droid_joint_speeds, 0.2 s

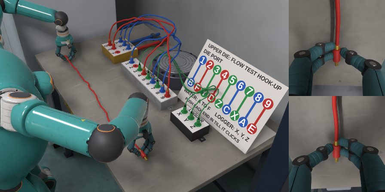R joints 81 87 -84 118 87 -73 50, 391 -348 894, 1 -7 -100, 100 0 1, 8, tips 0 -14 145, 12 10 146, -12 12 147. L joints 61 92 -63 112 87 -76 36, 390 420 893, 1 8 -100, -100 1 -1, 8, tips 0 13 144, 12 -11 145, -12 -13 146. Torso joints 477. Base. Camera -18 -1030 1830, 40 65 -64, 85 -53 0

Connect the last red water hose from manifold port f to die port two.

[0.25, 0.06, 0.24, -0.12, 0.53, -0.33, -0.03, 1.00, 0.000, 0.000, 0.000, 0.000, 0.000, 0.000, 0.000, 0.000, 0.000, 0.20, 0.17, 0.22, -0.08, 0.42, -0.25, -0.04, 1.00, 0.000, 0.000, 0.000, 0.000, 0.000, 0.000, 0.000, 0.000, 0.000, 0.001, 0.000, 0.000, 0.00]
